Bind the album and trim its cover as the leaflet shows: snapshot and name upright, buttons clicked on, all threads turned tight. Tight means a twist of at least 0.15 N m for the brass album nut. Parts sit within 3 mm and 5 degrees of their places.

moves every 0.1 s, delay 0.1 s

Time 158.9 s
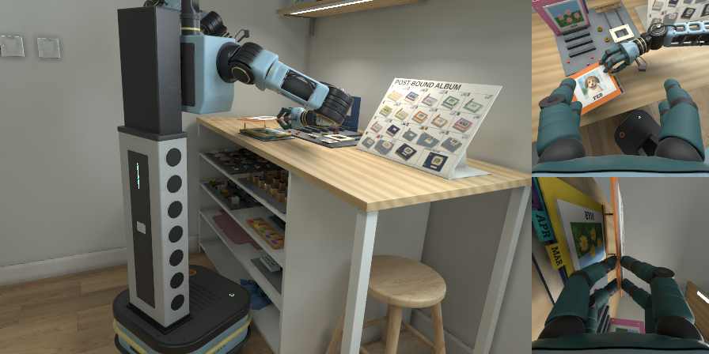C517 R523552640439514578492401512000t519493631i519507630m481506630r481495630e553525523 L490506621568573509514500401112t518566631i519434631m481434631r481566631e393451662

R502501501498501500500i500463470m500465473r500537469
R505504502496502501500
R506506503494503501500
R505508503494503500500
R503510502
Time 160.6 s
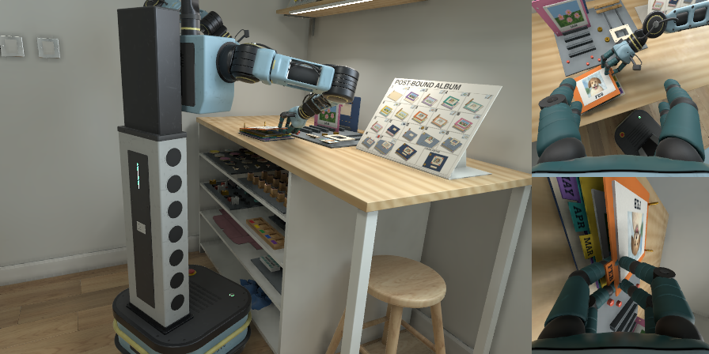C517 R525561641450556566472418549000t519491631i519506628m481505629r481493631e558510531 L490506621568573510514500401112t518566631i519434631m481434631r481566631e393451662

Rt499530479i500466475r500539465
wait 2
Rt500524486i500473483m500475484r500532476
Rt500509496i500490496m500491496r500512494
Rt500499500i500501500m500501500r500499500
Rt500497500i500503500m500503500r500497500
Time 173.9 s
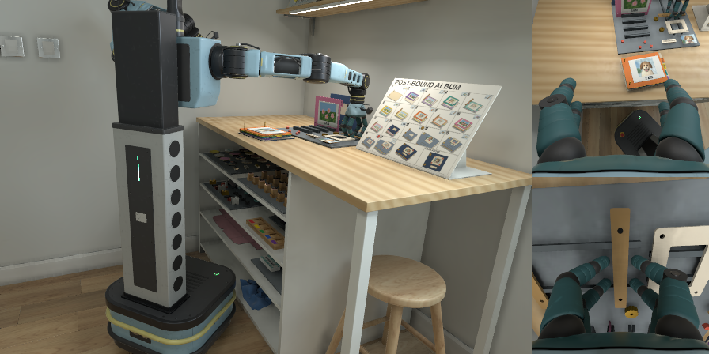C517 R599567645500600500412500452027t518479631i519522631m481521631r481478631e547501588 L456506660563573527539500408112t518566631i519434631m481434631r481566631e352451674

hold
hold
Rt500505500i500495500m500496500r500504500
hold
Rt500505500m500495500
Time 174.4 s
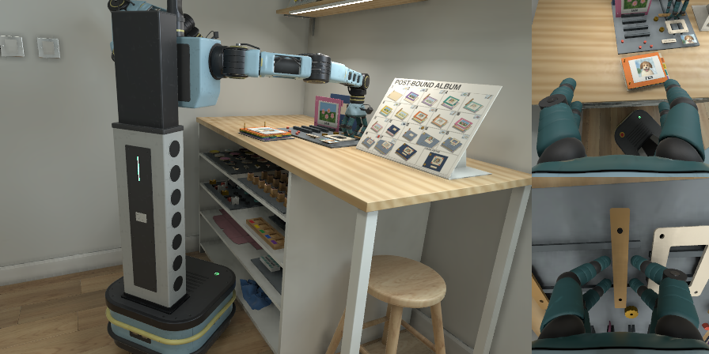C517 R599567644500600500412500452022t518482631i519521631m481519631r481481630e547501588 L456506660563573527539500408112t518566631i519434631m481434631r481566631e352451674

Rt500504500i500494500m500495500r500503501
R500500500500500500500m500496500r500503501
Ri500494499m500500501r500501500
Rt500504499i500492497m500494498r500506498
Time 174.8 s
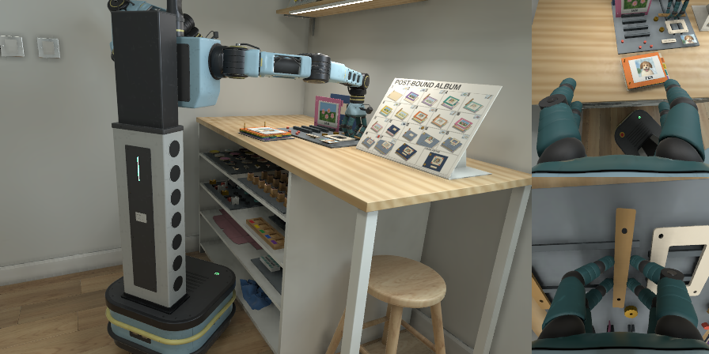C517 R599567644500600500412500452018t518485631i519520632m481517631r481482631e547501589 L456506660563573527539500408112t518566631i519434631m481434631r481566631e352451674

Rt500508497i500485494m500486494r500513495
Rt500513494i500480491m500479490r500519491
Ri500481492m500480491r500517492
R498494499
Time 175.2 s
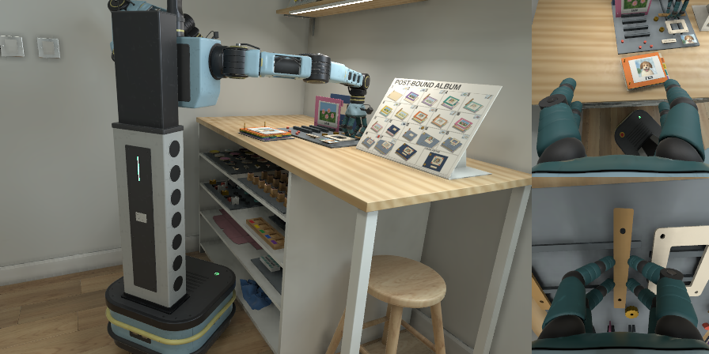C517 R599567645500600500412500452014t518486630i519517631m481515631r481485630e547501589 L457506660563573527539500408112t518566631i519434631m481434631r481566631e352451674

R498481499t500511495
R492470501500497500500
R479463504500491500500
R465466507500485500500
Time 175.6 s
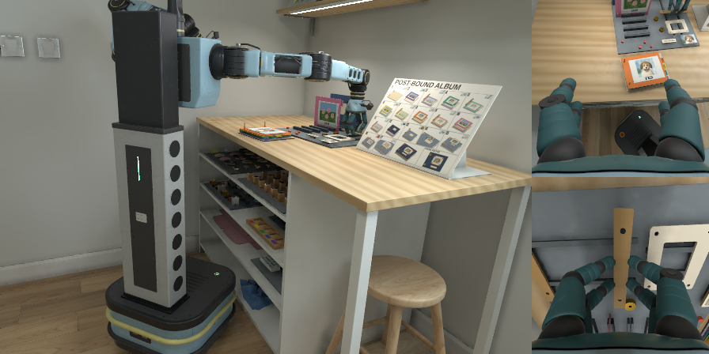C517 R597560645500600500414500449014t518486630i519517631m481515631r481485630e548498586 L457506660563573527539500408112t518566631i519434631m481434631r481566631e352451673

R454476508500480500500
R448487509500477500500e500494481
R444494510500475501500e500495484
R442497510499474501500
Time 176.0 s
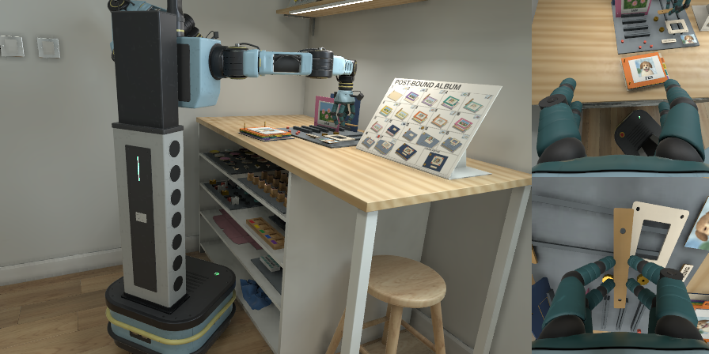C517 R585554648501600500426501433014t518486630i519517631m481515631r481485630e548497580 L456506660563573527539500408112t518566631i519434631m481434631r481566631e352451674

R442497510499474501500
R442497510499474501500
R442498510500474501500
R442498510500474501500
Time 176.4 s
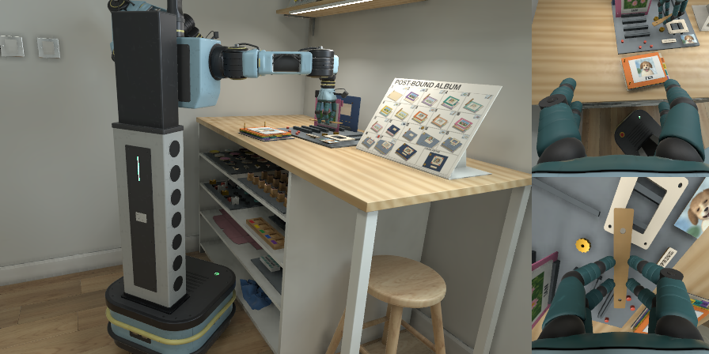C517 R567553652501600500447501415014t518486630i519517631m481515631r481485630e548496577 L457506660563573527539500408112t518566631i519434631m481434631r481566631e352452673

R442498511500474501500
R442498511500474501500
R442498511500474501500
R443498510499474501500
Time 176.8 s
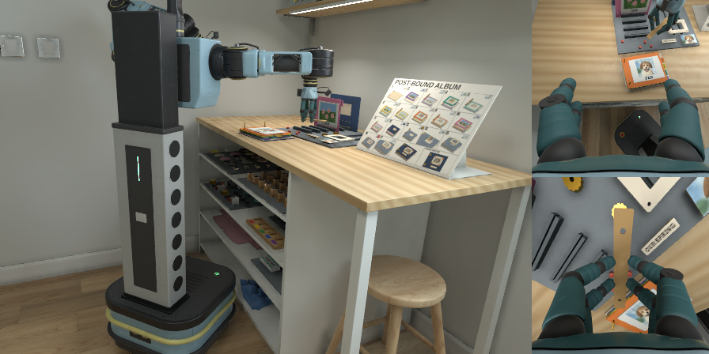C517 R547553656501600500477501403014t518486630i519517631m481515631r481485630e548496579 L457506660563573527539500408112t518566631i519434631m481434631r481566631e352452673

R443498510499474501500
R443498510500474501500e498495522
R443498511500475501500
R443497511500475501500
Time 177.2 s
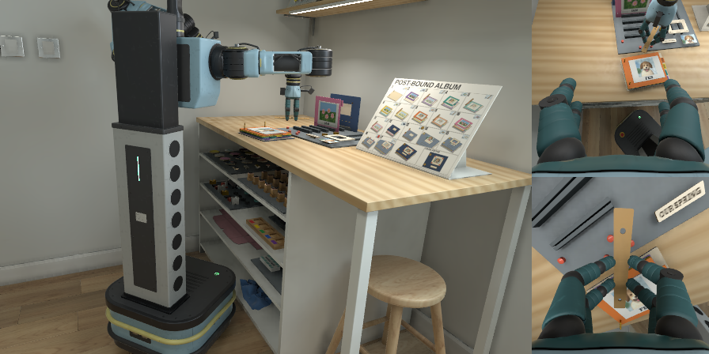C517 R531552659501600500502500400014t518486630i519517631m481515631r481485630e548495584 L457506660563573527539500408112t518566631i519434631m481434631r481566631e352451673

R443498510500475501500
R443498510500474501500
R443498510500474501500
R443498510500474500500e490495535
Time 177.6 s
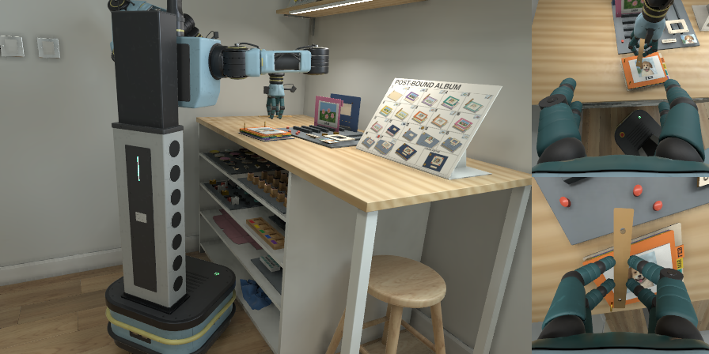C517 R513552663500600500529500404014t518486630i519517631m481515631r481485630e547494593 L456506660563573527539500408112t518566631i519434631m481434631r481566631e353451673

R445500510500475500500e487495537
R452505508500479500500
R466514506500485501500
R481518503
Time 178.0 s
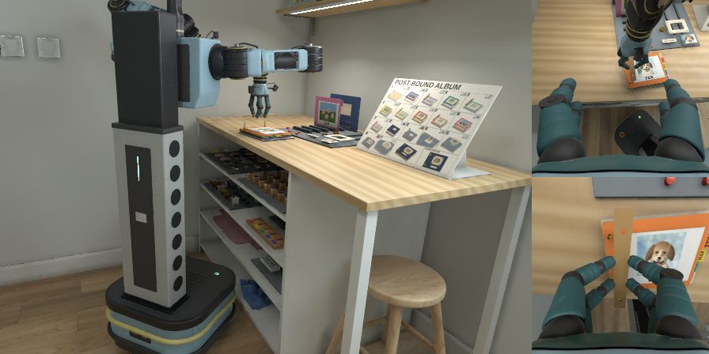C517 R497552666501600500553499415014t518486630i519517631m481515631r481485630e543493605 L456506660563573527539500408112t518566631i519434631m481434631r481566631e352451673

R492514501
R497507499
hold
hold
